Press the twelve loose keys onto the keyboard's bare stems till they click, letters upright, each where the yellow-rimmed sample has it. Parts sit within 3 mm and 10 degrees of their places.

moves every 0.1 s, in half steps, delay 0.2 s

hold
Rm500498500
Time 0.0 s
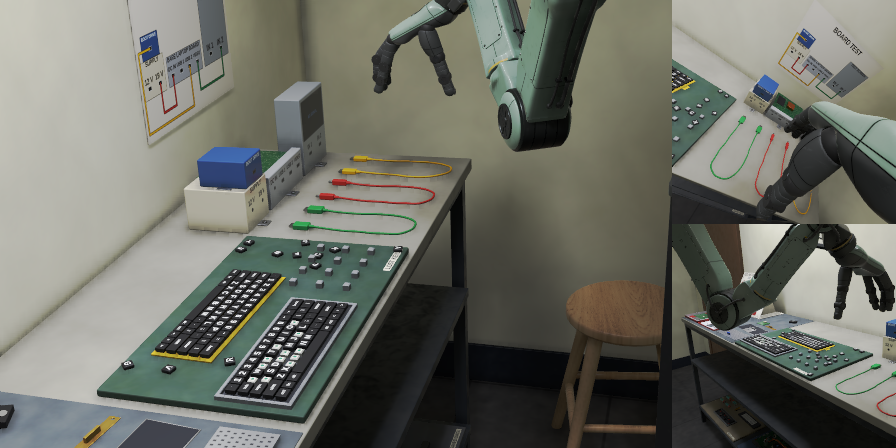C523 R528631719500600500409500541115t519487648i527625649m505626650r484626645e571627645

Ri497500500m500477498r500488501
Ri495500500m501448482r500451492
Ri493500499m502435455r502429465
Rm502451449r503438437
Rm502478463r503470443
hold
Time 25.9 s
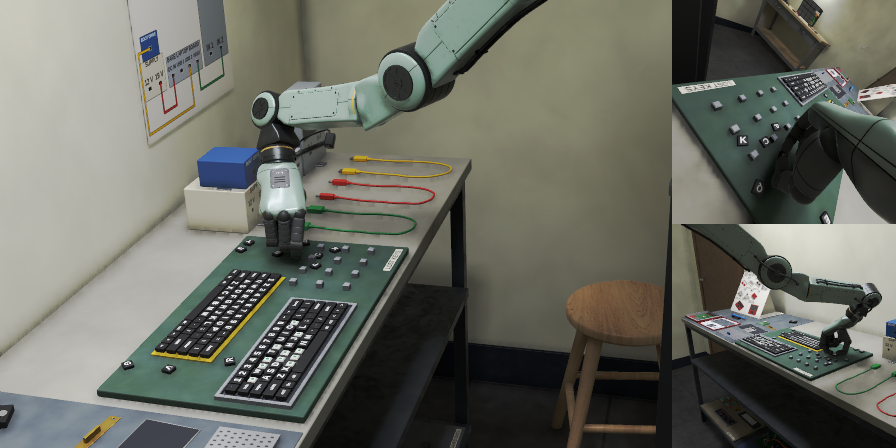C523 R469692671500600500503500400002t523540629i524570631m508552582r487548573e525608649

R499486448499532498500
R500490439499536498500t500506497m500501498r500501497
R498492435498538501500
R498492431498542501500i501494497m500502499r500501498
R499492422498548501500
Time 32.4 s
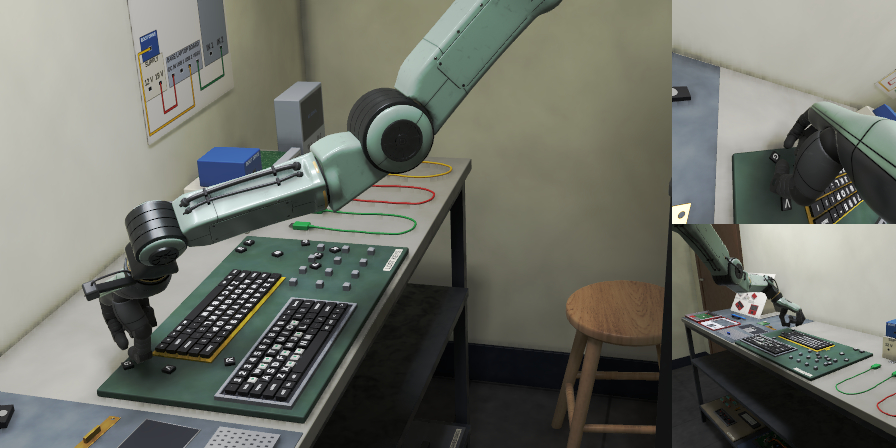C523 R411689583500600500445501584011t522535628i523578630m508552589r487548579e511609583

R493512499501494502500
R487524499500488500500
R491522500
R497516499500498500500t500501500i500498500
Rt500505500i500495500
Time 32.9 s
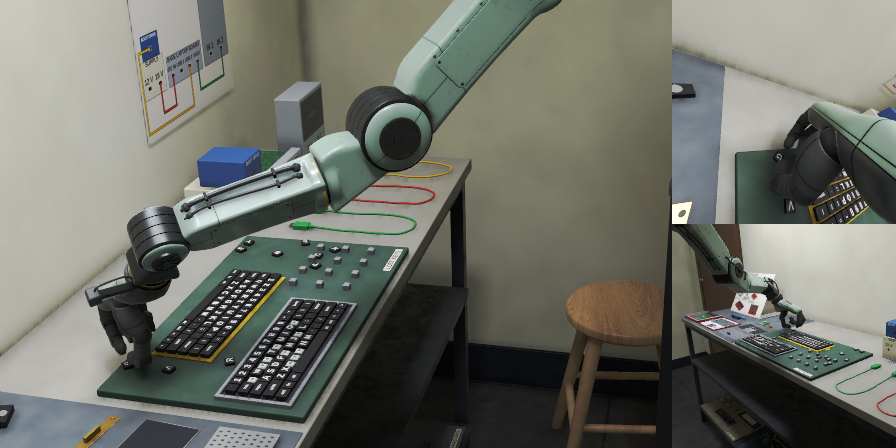C523 R410692583500600500442500581011t522535628i523578630m508552589r487548579e510607583

hold
Ri501495500
R500502500i501495500
Ri501495500
Rt500501500i500495500
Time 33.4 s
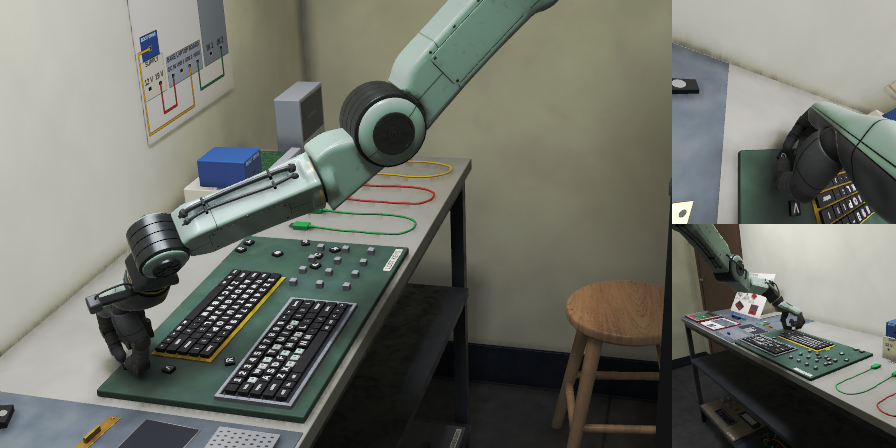C523 R410694583500600500441500581004t522539628i524573631m508552589r487548579e509606582

Rt500499500i500499500
Rt501501498i500498498m500500499r500500499
Rt501504497i501496497m500500496r500500496
R500498500
R500488500t500506498i501494498m500500496r500500496
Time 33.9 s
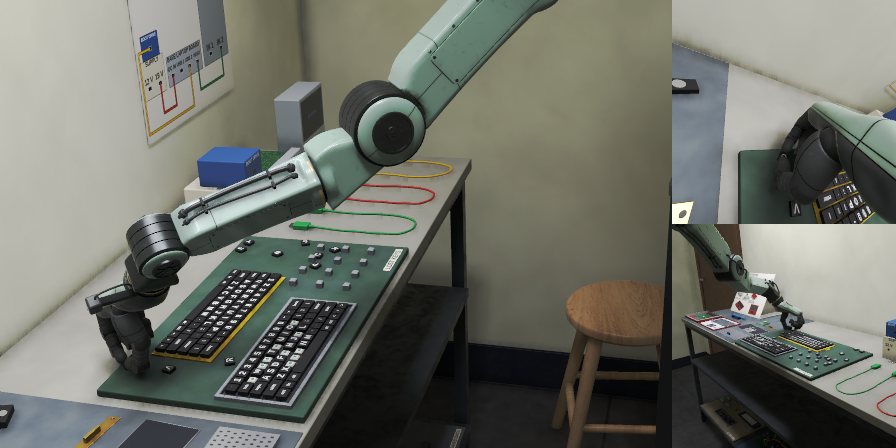C523 R410694583500600500441500581003t522539629i524569631m508552589r487548579e508606582

R503480501500498500500m500500496r500500497
R509478500500490500500m500500496r500500497
R518480501500482500500m500500496r500501497
R526484500500474500500
R532488499500466500500m500500496r500501497
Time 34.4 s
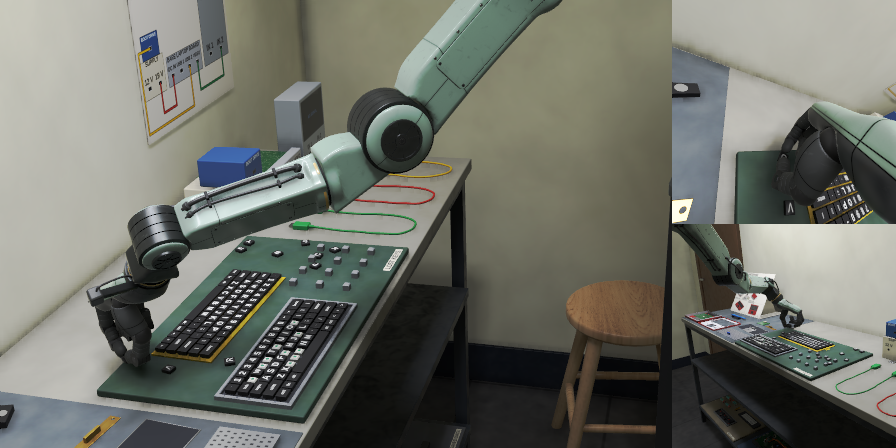C523 R410691583500600500438500579003t522539628i525568631m508552583r487549573e513610584

R535490500500462500500
R538490501500460500500m500501497r500501497
R546488500500452500500
R554488498500444500500
R556490499500442500500t502507498m500501499r500501499
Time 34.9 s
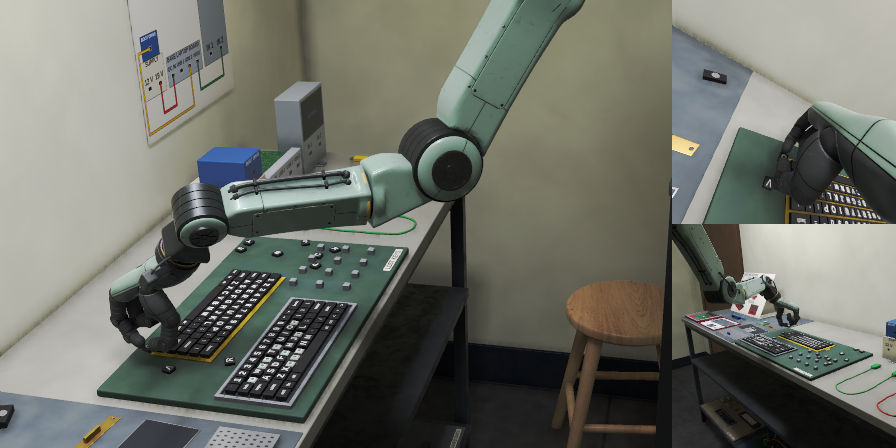C523 R419687583500600500417500555003t521539628i524568631m508552578r487550569e530624590

R555492500498440501500
R554494498498440501500
R554498498499442498500
R553502501499444498500
R553504501499442498500
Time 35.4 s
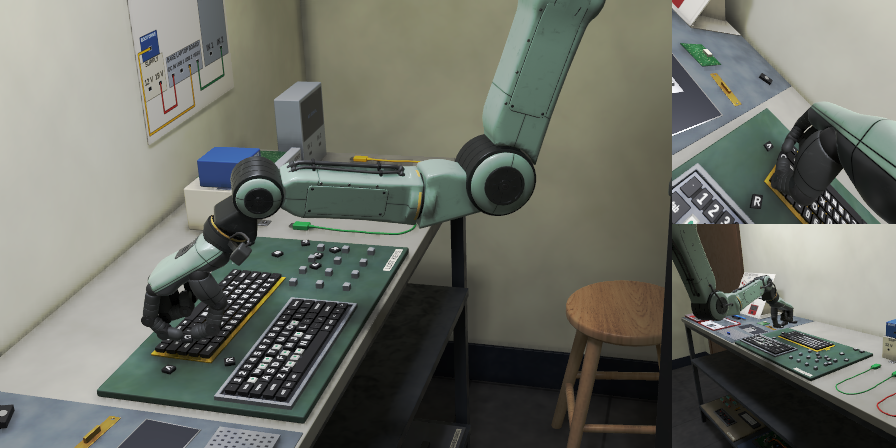C523 R434684582499600501400499503003t522539629i524568631m508554576r487551568e550633598

R556504499499440498500
R558506499497438499500
R558510499497436499500
R560510498499434498500
R561510500501434497500
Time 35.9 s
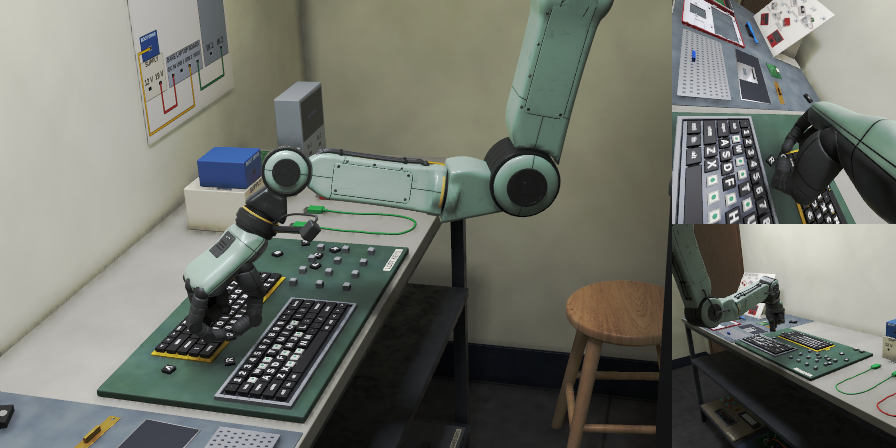C523 R450684582499600501414500449003t522539629i524568631m508554576r487551568e559635602

R556512499498438496500
R552514499498446496500
R535514500499462498500
R519512498498480496500
R506508499500492496500
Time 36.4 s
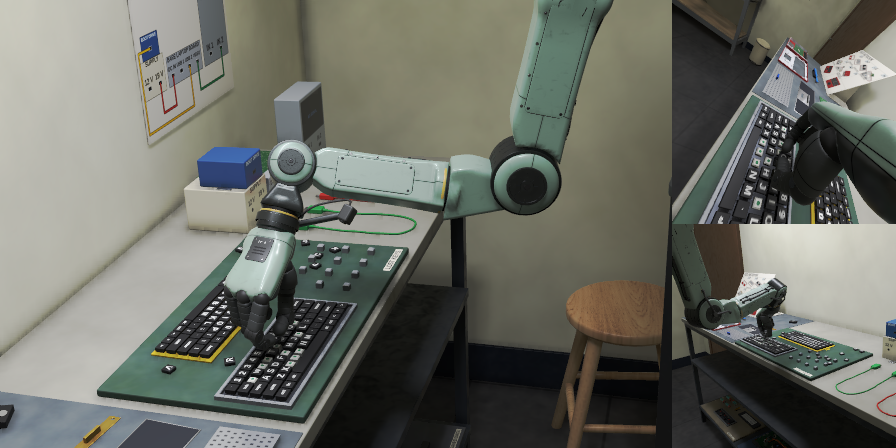C523 R465687582499600500456500410003t522539629i524568631m508554576r487551568e560636604

hold
hold
hold
R501508502
R500516500
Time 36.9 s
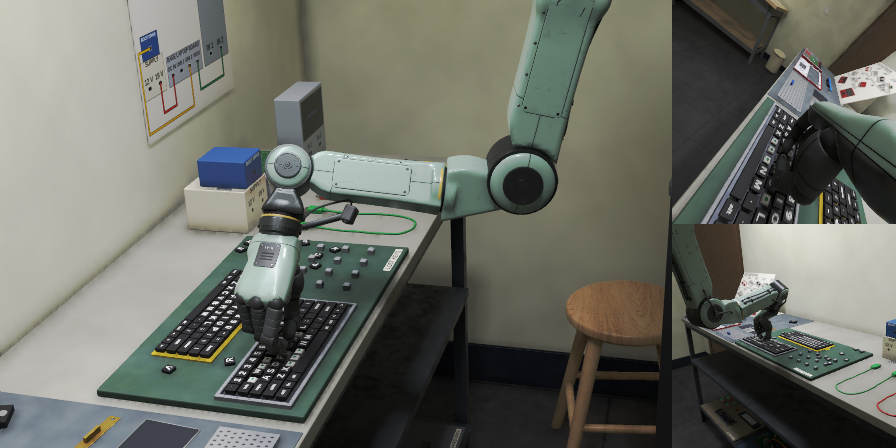C523 R468689581500600500465500406003t522539629i524568631m508554576r487551568e559635604

R500514500
R500508500t500505497i501496498
Rt500502499i500499499
R500498500t500499500i500501500
R500494500
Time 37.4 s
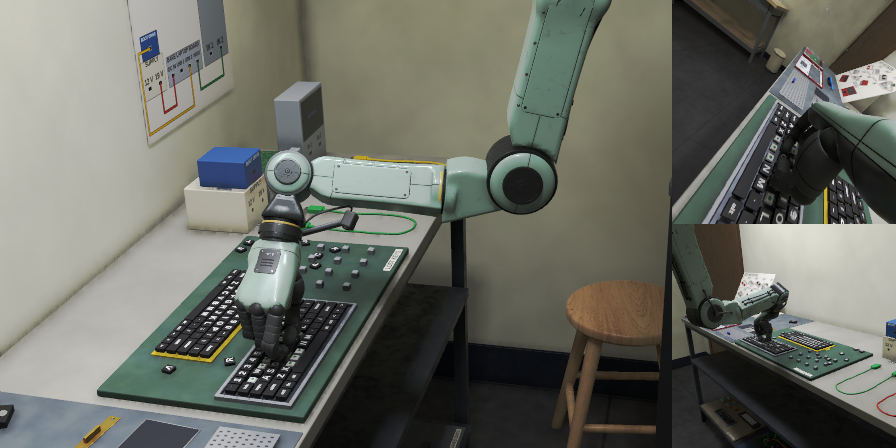C523 R468692581500600500465500406003t522539629i525568631m508554576r487551568e559635604

R499490503t500498500i500501500
R501492517t500497500i499505500m500499504r500499503
R502496530t500499500m500498508r500498507
R501504523t500501500m500498509r500497508
R501510508m500500507r500498508
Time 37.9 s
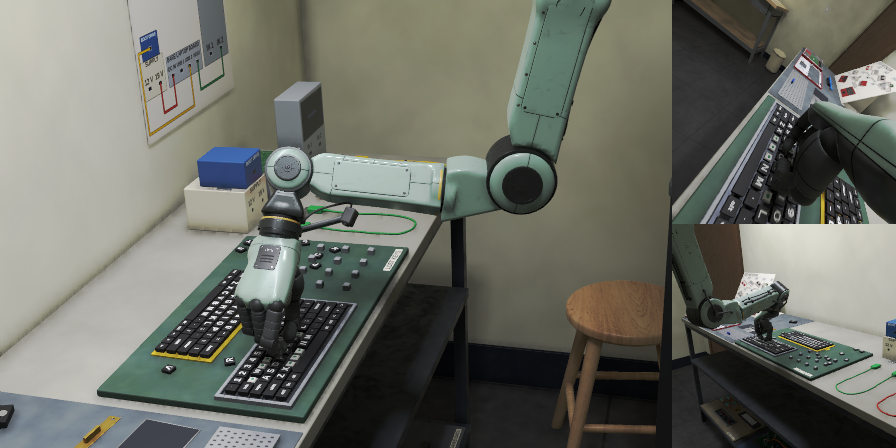C523 R468690583500600500465500406006t522537629i524570631m508554577r487551568e559635604

R500518500m500501506r500499505
R501524497t500501500m500500503r500500503
R502520499m500500502r500500502
hold
hold
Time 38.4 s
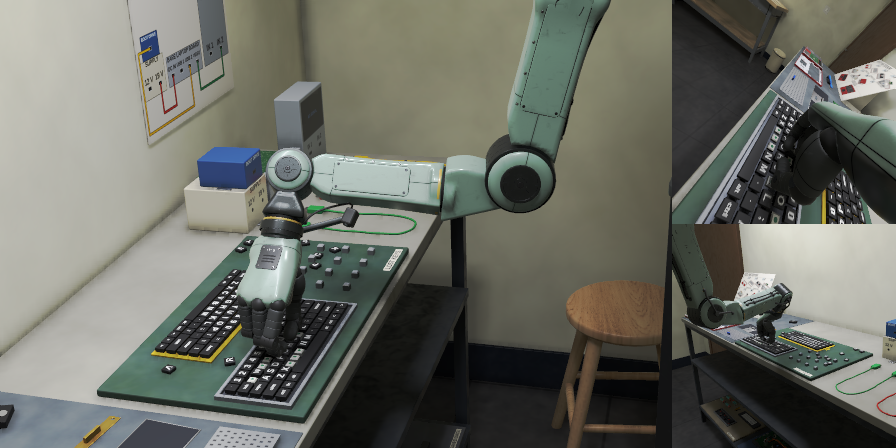C523 R468692586500600500465500406005t522538628i524573629m508552588r487548578e559635605

R502498499i500501503
R502482504t500497502i499505503
R497474519500504500500t500495501i499507502m500500501
R493476540500510500500t500496500i499504500
R485482572500518500500i500501499
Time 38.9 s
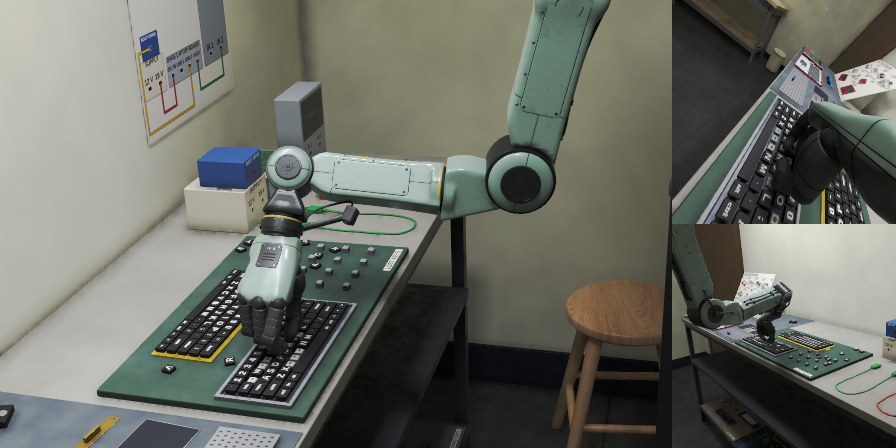C523 R468691586500600500465500406006t522538629i524575631m508552589r487548580e559635605

R478486601500526500500
R477488613500530500500
R476490615502530499500
R476490615502530499500
R476492615502530499500
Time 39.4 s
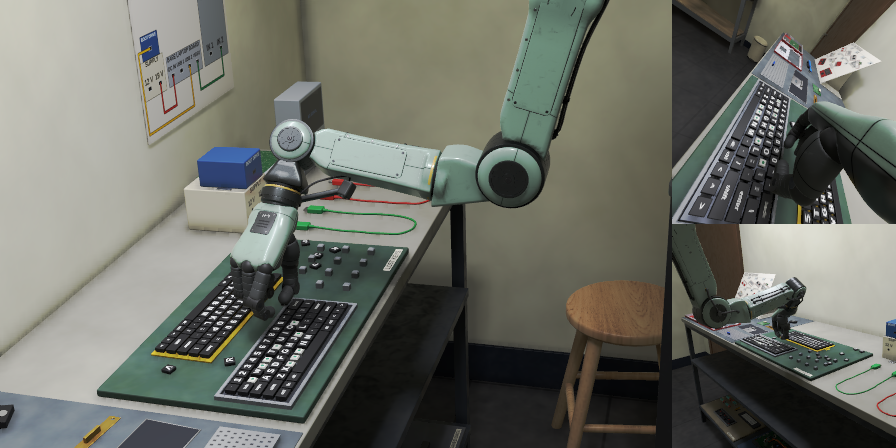C523 R464686607500600499448499415012t522535629i523579631m508552589r487548580e557634610

R477496617503530501500
R477500617503530501500
R476502615502530499500
R476502615502530499500
R476506615503530501500
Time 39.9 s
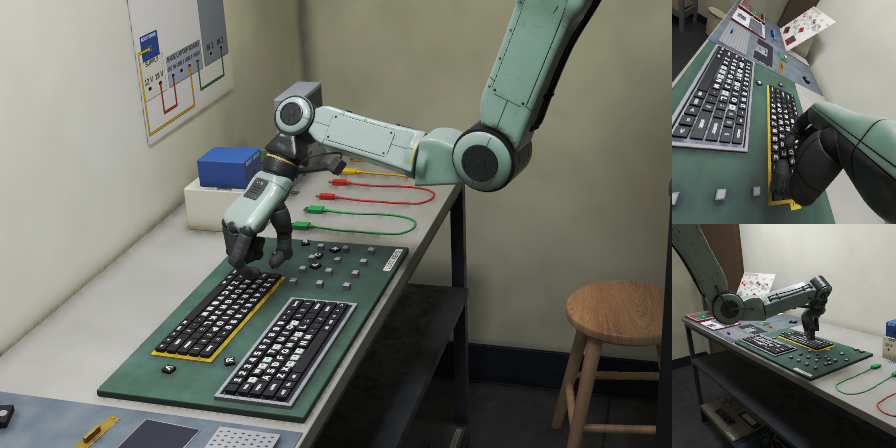C523 R457684639500600499426499433012t522535629i523579631m508552589r487548580e550631620

R476508615503530501500
R476508615503532501500
R476508615503530501500
R479510603503528501500
R481510587503524501500
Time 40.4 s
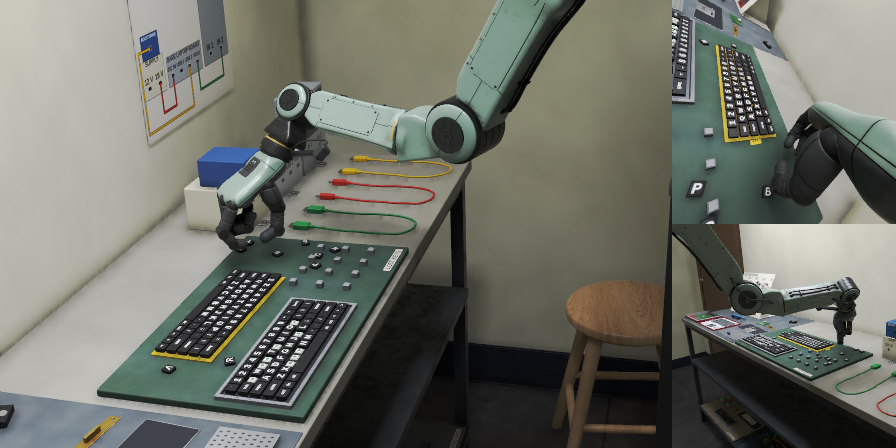C523 R450686671500600499410500457012t522535629i523579631m508552589r487548580e541624634

R487510556503516501500
R493508529
R498506510503502501500
hold
hold
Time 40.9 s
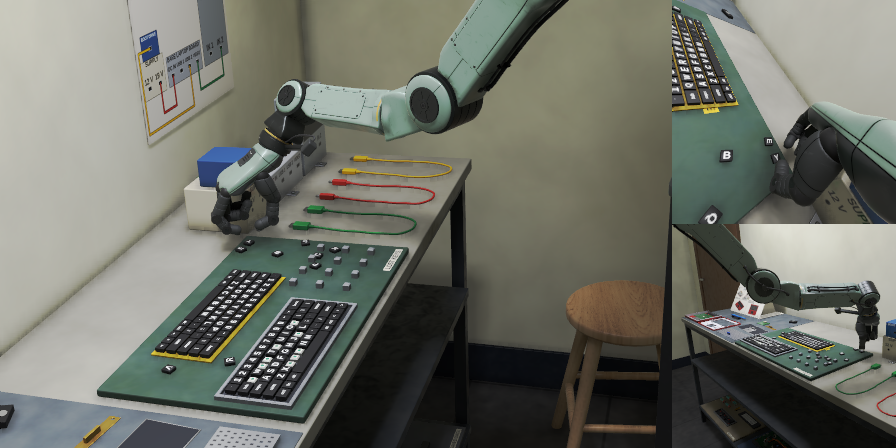C523 R446689691500600499404500474012t522535629i523579631m508552589r487548580e535616646

hold
R497512493
R496524486
R497524488
R500516496t500502500i500498500
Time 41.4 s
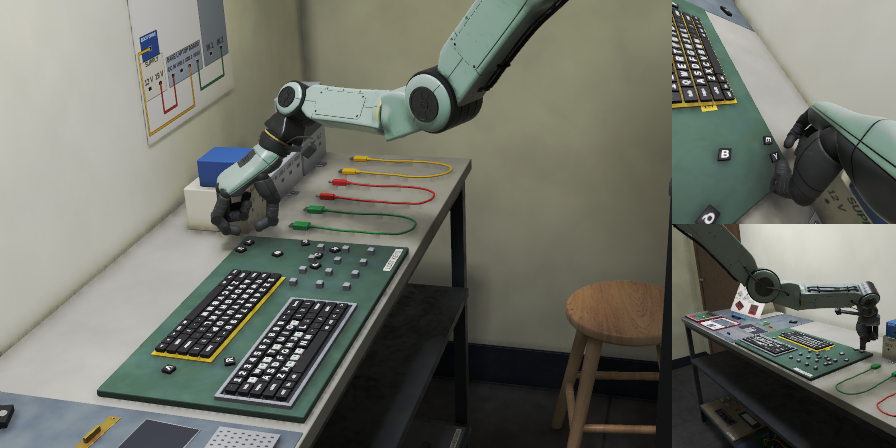C523 R446690691500600500403500474012t522535629i523579631m508552589r487548580e535616645

R500508500t500505500i501495500
Ri501495500
Ri501495500
Ri500495500
Rt500498499i500498499
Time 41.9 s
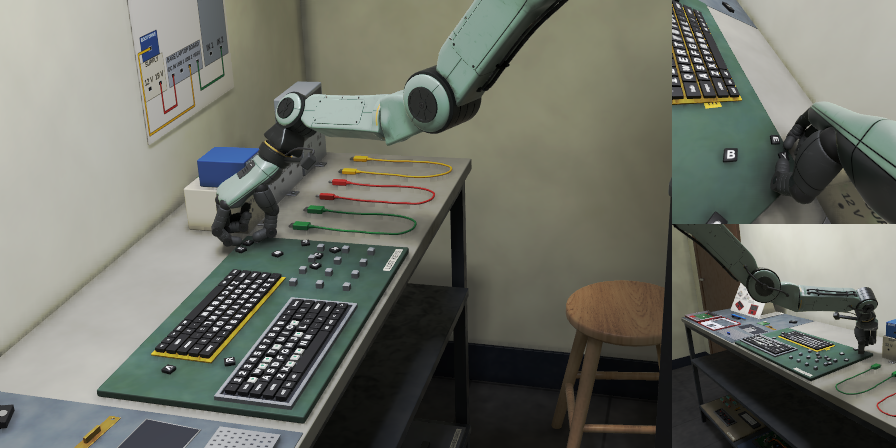C523 R446694689500600500403500474006t522538629i524575631m508552589r487548580e535616645

Rt500501497i500496497m500500497r500501497
Rt501504497i501495497m500499496r500500496
hold
R500494500t501506498i501494498m500500496r500500497
R500488500m500500496r500500497
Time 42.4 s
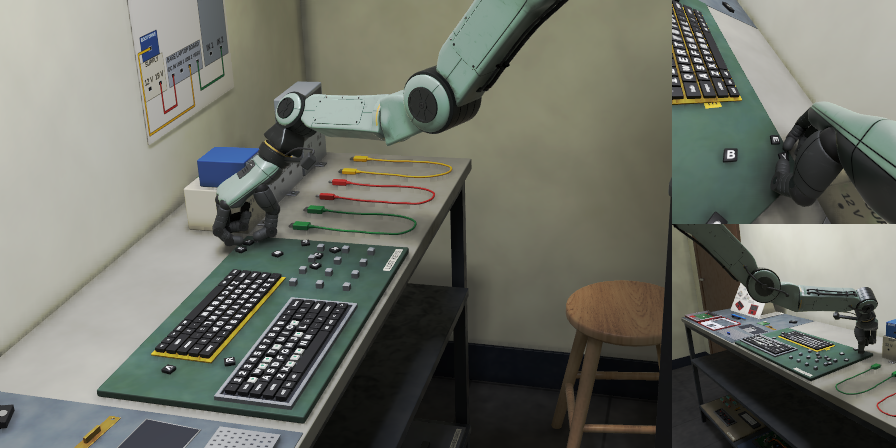C523 R446694689500600500403500474006t522537628i524573630m508552587r487549577e535616645

R500482500t500507498m500500496r500500497
R502476495m500500496r500501497
R503476481500506500500m500500496r500501497
R507480460500514500500
R511486441499522498500m500501497r500501497
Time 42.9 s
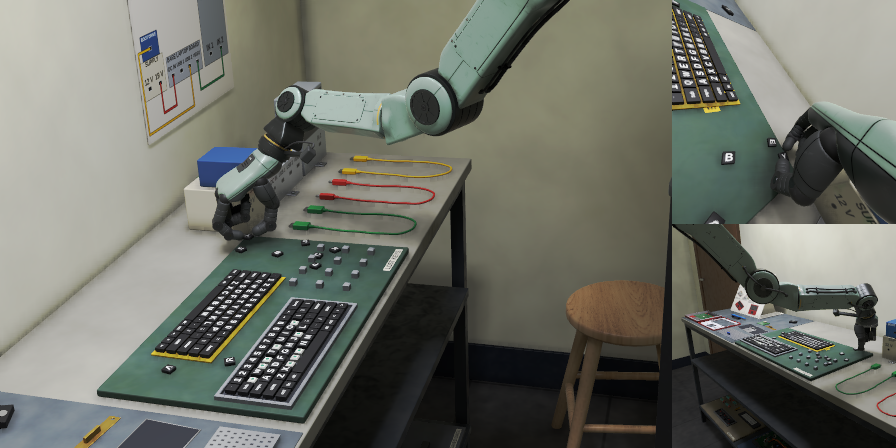C523 R446690689499600500403499474006t522537629i524573631m508552581r487549573e536617644

R514488426499528498500
R514490422500530500500
R516492412500532500500m500501498r500501498
R519492402500536500500
R518492396500538500500
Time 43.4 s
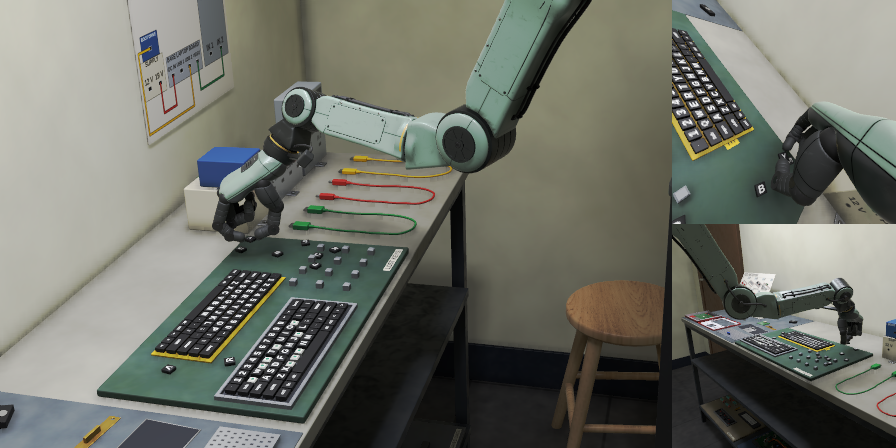C523 R449686673500600500400500495006t522537629i524573631m508553577r487550569e547629627

R518494396500538500500
R518498401500538500500
R519500402500536500500
R517502403498536501500
R518504405497536499500
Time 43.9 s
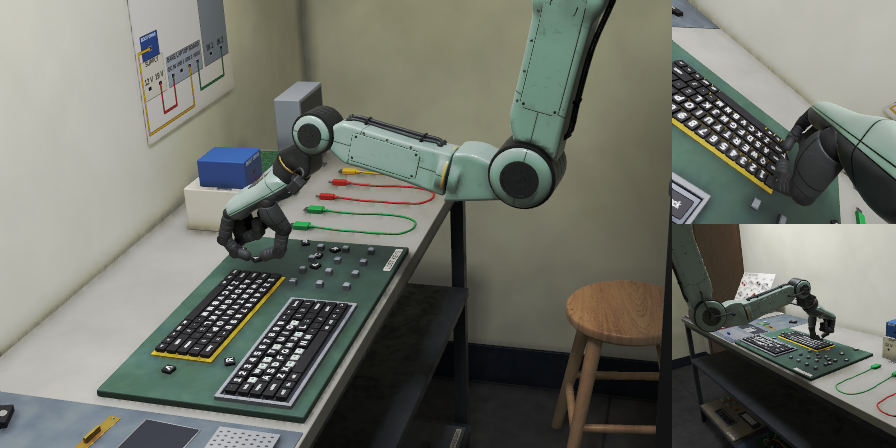C523 R454684646500600501405500531007t522537629i524573631m508554575r487551567e564636608

R518506405499536498500
R517506403499536498500
R516508401497536499500
R517508399497538499500
R517508399497538499500
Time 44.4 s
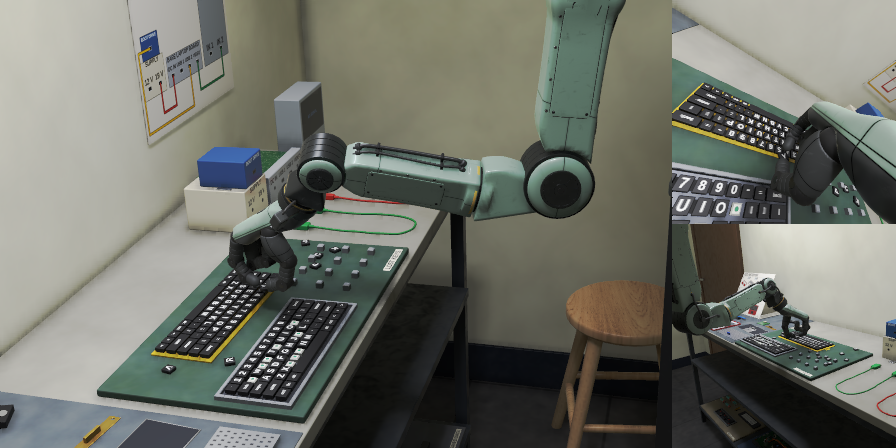C523 R459685619500600501421499562007t522537629i524573631m508554575r487551567e572637602

R516510401499536498500
R516514406499534498500
R513514433497526499500
R506512465497514497500
R501510487
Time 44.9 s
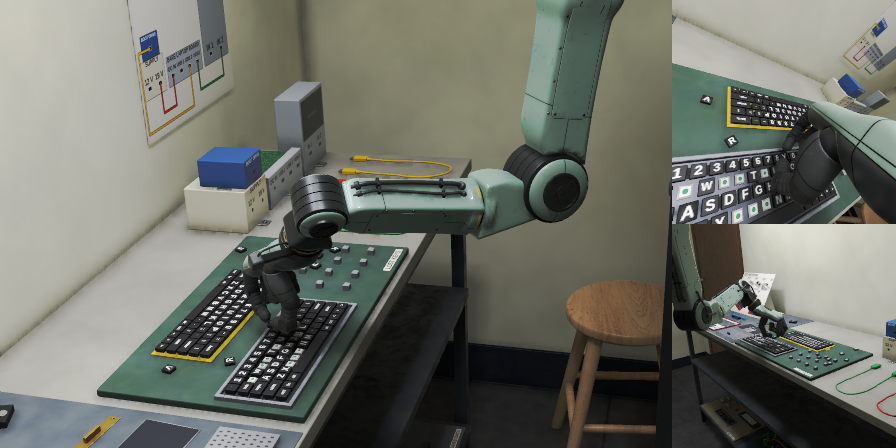C523 R464687592499600501448498585007t522537629i524573631m508554575r487551567e566636597

hold
R500500500
hold
hold
R500508500
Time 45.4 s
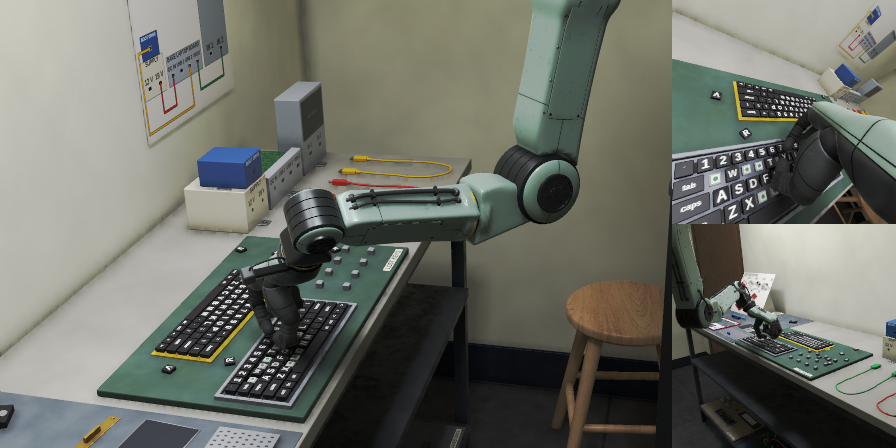C523 R465689587500600500453500588007t522537629i524573631m508554575r487551567e563636595

R498516501
R498516501
R500508500t501505498i501495498
Rt500502499i500498499
Rt500499500i500501500
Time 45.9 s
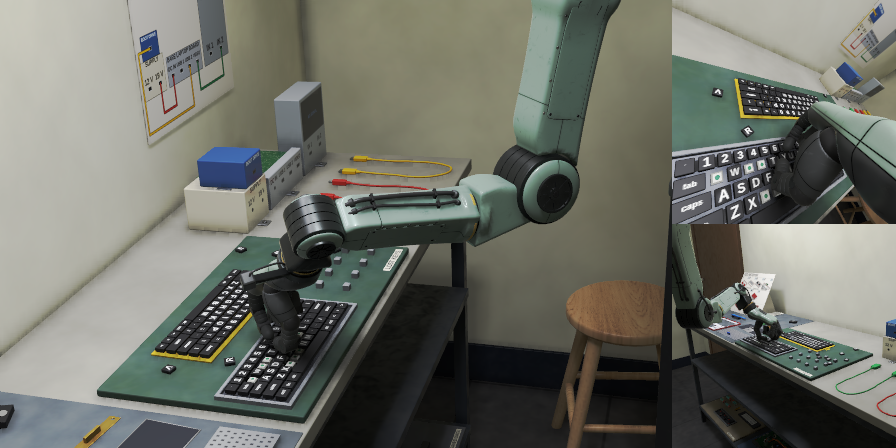C523 R465691587500600500453500588007t522537629i524573631m508554575r487551567e563636595

hold
Rt500499500i500502500
Rt500498500
Rt500497500i499504501
Rt500498500i499504501
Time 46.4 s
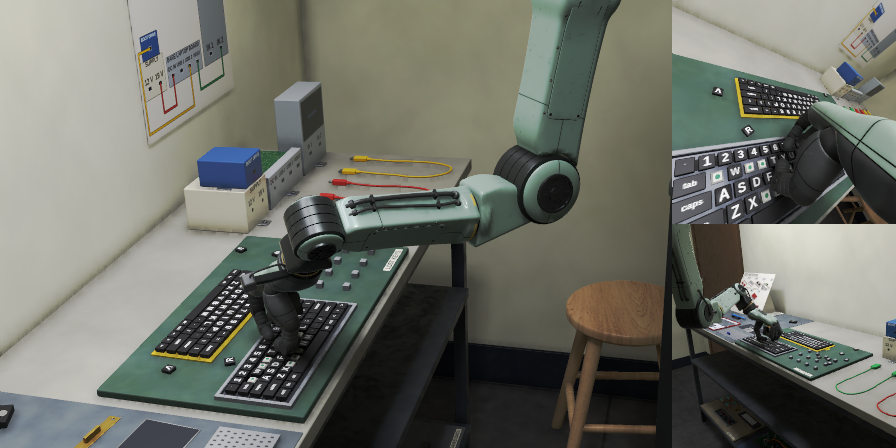C523 R465692587500600500453500588009t522536629i524574630m508554575r487551567e563636595

Ri499504501
R500496500i499504501
R502490499
R512490488t500501500i500501500m500499503r500499503
R523496477i500499499m500498508r500499506
R518502481m500499511r500499506
R508510492m500499508r500499507
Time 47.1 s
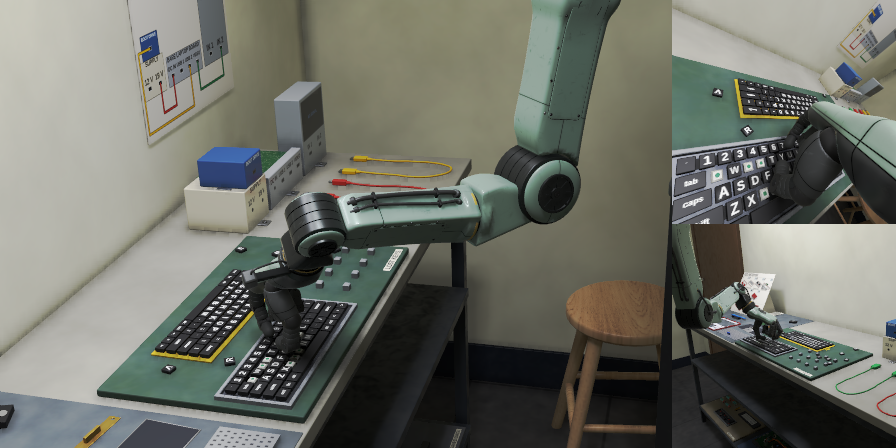C523 R466690586500600500453500588013t522534629i523579632m508553576r487551568e564636595

R502520499m499501506r500499506
R500524500m499501504r500499505
R502520499r500499503
Rm500500501
Ri500500502
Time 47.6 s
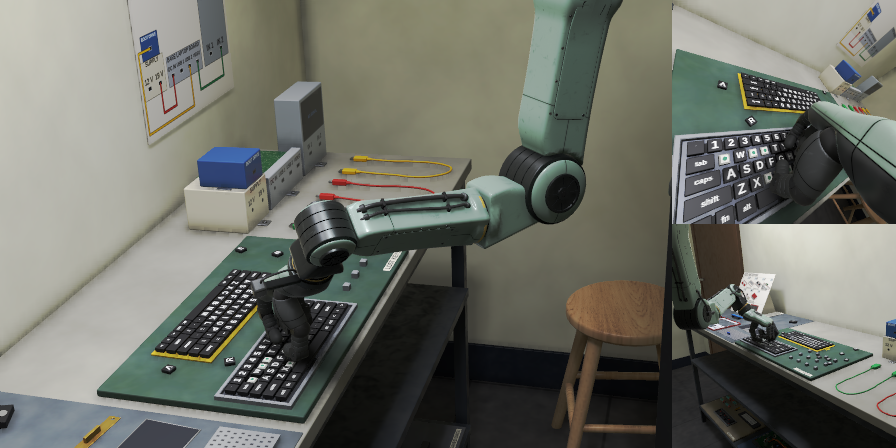C523 R469692584499600500453499588011t522535628i524577629m508552588r487549578e565636595

hold
hold
R500508500i499500503e498492501
R500492500e498476501
R500474500t500500501i499500503e500462500
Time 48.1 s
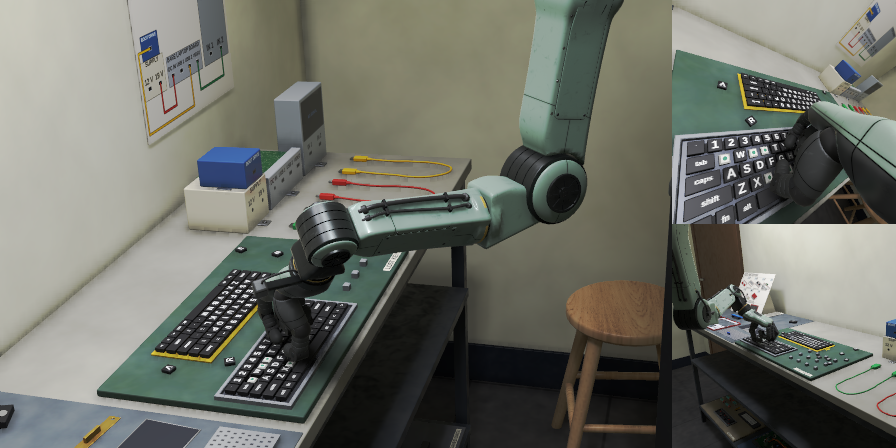C523 R469692584499600500453499588011t522535628i524578629m508552589r487548579e565636595

R501456502i500500501e500456500
R503448501i500499499e500456500
R503454501m500500501e500458500
R500468500t500500499e499458498
Ri500500499e497474499
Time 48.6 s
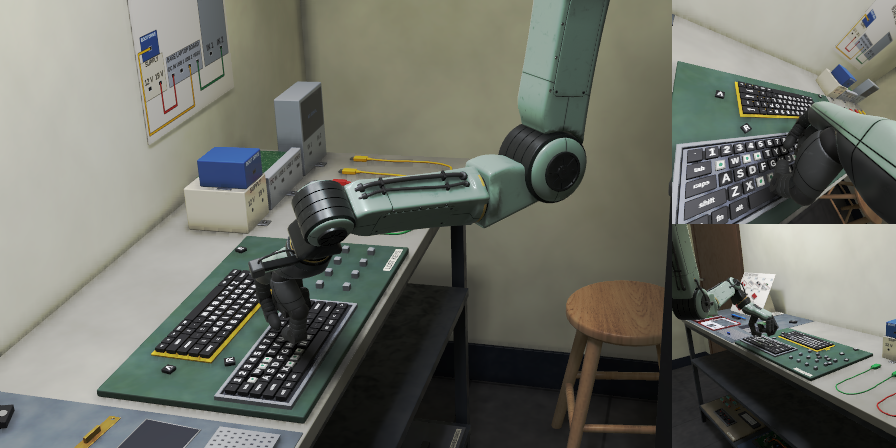C523 R469683584500600500453500588011t522535629i523578632m508552589r487548579e565627595

hold
hold
hold
hold
R488496498500510500500t500501500i500499500
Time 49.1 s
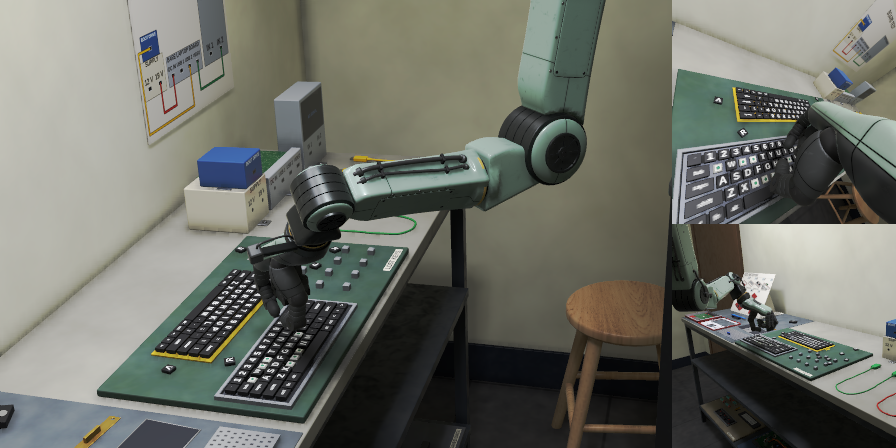C523 R469680584500600500453500588010t522535628i523577631m508552590r487548579e565621595

R474498496500520500500
R457508491500530500500
R448520490500538500500
R445524489500540500500
R455524491500536500500
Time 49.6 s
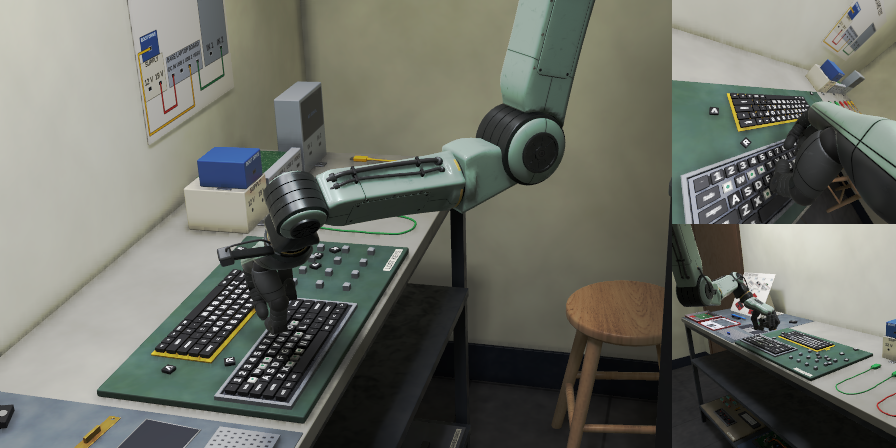C523 R462681582500600500470500595009t522536628i523577631m508552590r487548579e556619591

R460522493500532500500
R467522495500526500500
R479520496500516500500
R490516498500508500500
hold
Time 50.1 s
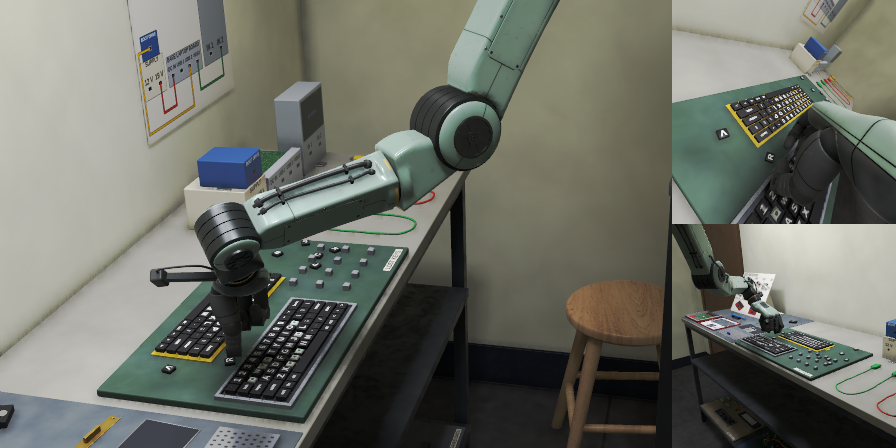C523 R451688580500600500500500600009t522536628i523577631m508552590r487548579e533609582

hold
hold
R500500500
R496506502
R489516505500502500500
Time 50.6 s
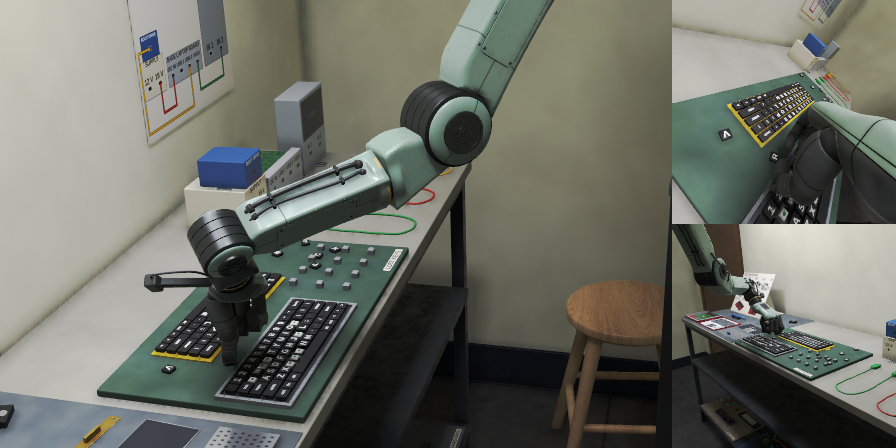C523 R450689580500600500502500600009t522536628i523577631m508552590r487548579e530607581

R487522506
R493518503
R498512501t500502500i500497500
Rt500504500i501495500
R500500500i501495500
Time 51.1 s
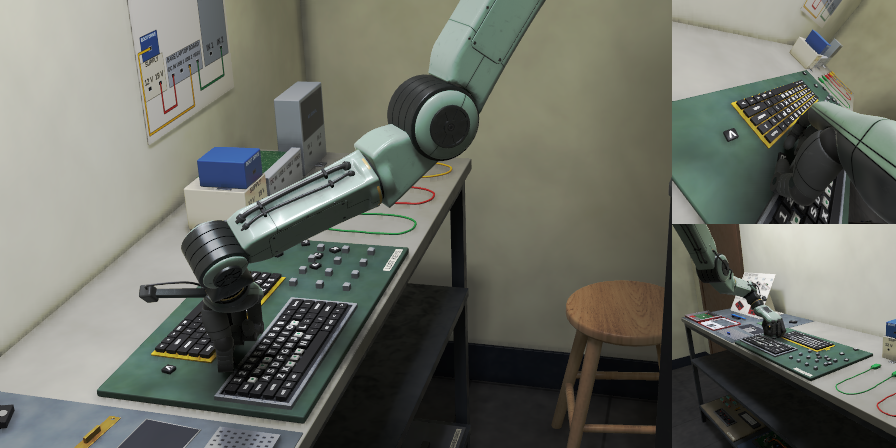C523 R448694581500600500503500600009t522536628i523577631m508552590r487548579e526604580

Rt500503500i501495500
Ri500495500
Ri500495500
Rt500498500i500499500
Rt500501499i500498498m500500499
